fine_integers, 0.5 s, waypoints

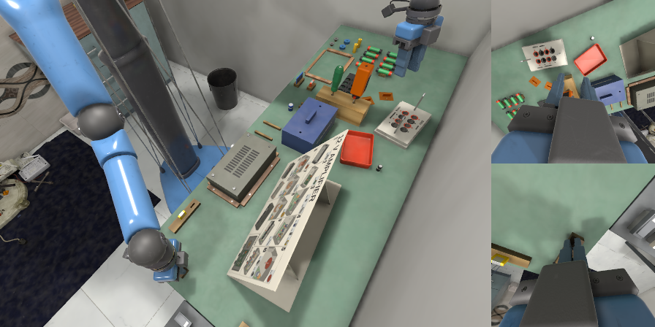R 490 -432 35, -1 0 -100, 65 -76 -1, 8. L 747 318 298, 18 -10 -98, -50 -87 0, 34. Base. Camera 782 -399 780, -39 39 -83, 80 59 -9
48956,-43188,3526,-29445,-10805,73,756,74707,31805,29775,29715,-7881,3154,3440,0,0,0

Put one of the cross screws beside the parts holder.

48993,-43192,3341,-29447,-10809,49,1756,74717,31801,29779,29715,-7881,3154,3440,-9,12,2
